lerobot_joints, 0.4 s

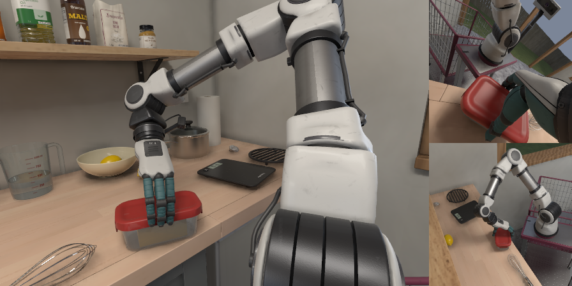R joints -69 -44 -100 119 -15 82 -131, 497 -354 982, 6 4 -100, -38 92 2, 96, tips 14 -11 123, 21 99 125, 4 99 125, -13 100 121. Camera 364 114 1239, 4 -97 -26, -100 -4 -3
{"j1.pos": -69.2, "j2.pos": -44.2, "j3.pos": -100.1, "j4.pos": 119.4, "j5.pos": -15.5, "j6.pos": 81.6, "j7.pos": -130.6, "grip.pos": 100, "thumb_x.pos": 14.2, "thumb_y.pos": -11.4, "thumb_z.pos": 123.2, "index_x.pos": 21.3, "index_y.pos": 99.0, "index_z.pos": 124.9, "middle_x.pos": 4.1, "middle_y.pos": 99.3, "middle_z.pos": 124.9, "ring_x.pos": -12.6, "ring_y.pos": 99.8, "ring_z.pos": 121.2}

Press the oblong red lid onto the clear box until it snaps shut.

{"j1.pos": -68.7, "j2.pos": -44.3, "j3.pos": -99.9, "j4.pos": 120.2, "j5.pos": -16.3, "j6.pos": 80.2, "j7.pos": -130.8, "grip.pos": 84, "thumb_x.pos": 14.2, "thumb_y.pos": 14.6, "thumb_z.pos": 127.2, "index_x.pos": 21.3, "index_y.pos": 84.0, "index_z.pos": 125.9, "middle_x.pos": 4.1, "middle_y.pos": 90.3, "middle_z.pos": 124.9, "ring_x.pos": -11.6, "ring_y.pos": 95.8, "ring_z.pos": 122.2}
